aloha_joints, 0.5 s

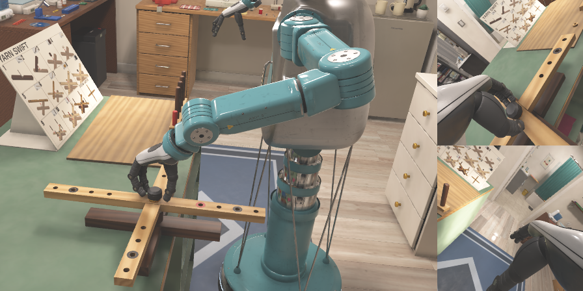R joints 46 124 -49 138 81 -34 37, 348 -419 1016, 0 0 -100, 100 0 0, 96, tips 15 -12 123, 21 106 124, 4 106 125. L joints 91 113 -103 102 112 -39 -38, 324 571 899, -2 0 -100, -98 22 2, 39, tips 15 -20 124, 24 -74 125, 7 -74 125. Torso joints 286. Base. Camera 75 1348 1436, 14 -88 -46, -98 -19 8
[1.584, 1.974, -1.795, 1.779, 1.946, -0.677, -0.657, 0.41, 0.015, -0.020, 0.124, 0.024, -0.074, 0.125, 0.007, -0.074, 0.125, 0.795, 2.166, -0.858, 2.413, 1.409, -0.589, 0.645, 1.00, 0.015, -0.012, 0.123, 0.021, 0.106, 0.124, 0.004, 0.106, 0.125, 0.286, 0.000, 0.000, 0.000]

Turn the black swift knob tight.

[1.448, 2.009, -1.722, 1.902, 1.668, -0.531, -0.175, 0.40, 0.015, -0.020, 0.124, 0.024, -0.074, 0.125, 0.007, -0.074, 0.125, 0.797, 2.169, -0.857, 2.413, 1.415, -0.588, 0.641, 1.00, 0.015, -0.012, 0.123, 0.021, 0.106, 0.124, 0.004, 0.106, 0.125, 0.286, 0.000, 0.000, 0.000]
